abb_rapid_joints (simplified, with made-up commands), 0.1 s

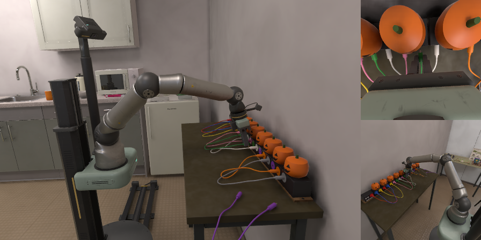R joints 40 48 55 77 -43 61 17, 689 -99 50, 25 0 -97, 0 -100 0, 10. Torso joints 363. Base. Camera 402 -1018 418, 0 97 -26, 100 -1 -5
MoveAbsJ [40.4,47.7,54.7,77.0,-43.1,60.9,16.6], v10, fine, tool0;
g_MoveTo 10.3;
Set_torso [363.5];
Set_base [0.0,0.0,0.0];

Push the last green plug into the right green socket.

MoveAbsJ [40.0,48.1,54.4,76.4,-43.3,60.9,16.7], v50, fine, tool0;
g_MoveTo 0.0;
Set_base [0.1,0.1,0.0];
